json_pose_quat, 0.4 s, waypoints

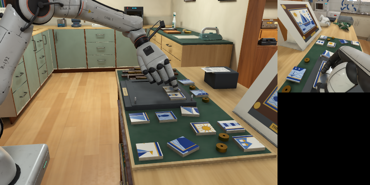R 668 264 58, 50 1 -86, 0 -100 -1, 18, tips 21 39 177, 23 93 178, 10 64 89, -14 61 79, -31 59 72. Base. Camera 421 -563 346, 12 93 -36, 99 -13 1
{"arm": {"position": [0.668, 0.264, 0.058], "rotation": [0.005, -0.965, 0.001, -0.261], "gripper": 0.018, "thumb": [0.021, 0.039, 0.177], "index": [0.023, 0.093, 0.178], "middle": [0.010, 0.064, 0.089], "ring": [-0.014, 0.061, 0.079], "little": [-0.031, 0.059, 0.072]}, "base": [0.000, 0.000, 0.000]}

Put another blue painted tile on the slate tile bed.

{"arm": {"position": [0.670, 0.264, 0.053], "gripper": 0.003, "thumb": [0.022, 0.044, 0.175], "index": [0.023, 0.088, 0.176], "middle": [0.009, 0.061, 0.099], "ring": [-0.015, 0.058, 0.087], "little": [-0.030, 0.057, 0.076]}}
